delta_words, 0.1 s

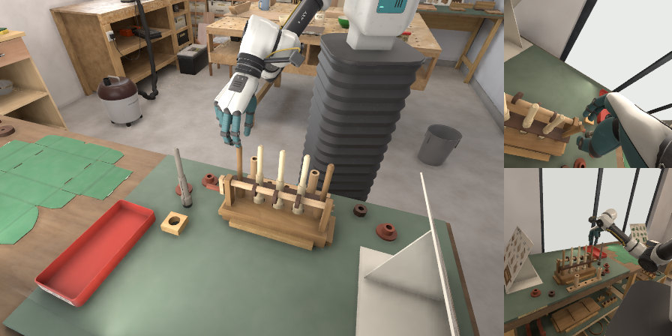R -23 351 533, 0 100 -2, -51 -2 -86, 37, tips 15 21 124, 24 73 126, 7 73 125, -10 40 66, -22 39 59. Base. Camera 607, 0 65 76, 100 -1 0

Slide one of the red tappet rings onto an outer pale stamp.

R left 36 down 35 away 24 tipaway 1 cw 8 open 1t500499500i500500500m500500500r500500500l501500499 B500500500
